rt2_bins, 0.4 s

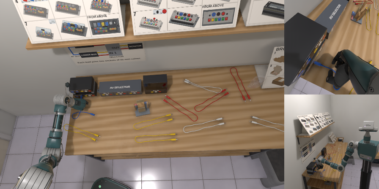R 317 -612 65, 48 -5 -88, -83 -36 -43, 11, tips 17 29 106, 17 66 108, 7 44 74, -10 40 66, -22 39 59. Base. Camera -389 -351 1276, 24 -35 -91, -92 -37 -10

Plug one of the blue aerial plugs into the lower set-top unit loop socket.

0 142 103 108 131 129 128 226 128 128 128 128 128 128 128 128 128 128 128 128 128 128 128 128 128 128
